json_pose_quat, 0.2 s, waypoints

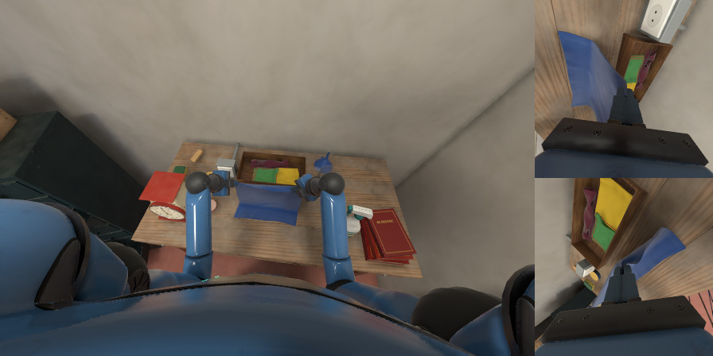R 491 -64 233, 36 40 -84, -59 -60 -54, 4. L 490 199 235, 54 -26 -80, 84 8 54, 3. Base. Camera 101 8 885, 55 7 -83, 12 -99 0
{"right": {"position": [0.491, -0.064, 0.233], "rotation": [0.265, -0.888, 0.362, -0.097], "gripper": 0.004}, "left": {"position": [0.490, 0.199, 0.235], "rotation": [0.297, 0.672, 0.670, 0.105], "gripper": 0.003}, "base": [0.000, 0.000, 0.000]}

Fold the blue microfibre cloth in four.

{"right": {"position": [0.506, -0.063, 0.218], "rotation": [0.238, -0.899, 0.352, -0.105], "gripper": 0.005}, "left": {"position": [0.505, 0.200, 0.220], "rotation": [0.282, 0.672, 0.673, 0.123], "gripper": 0.004}}
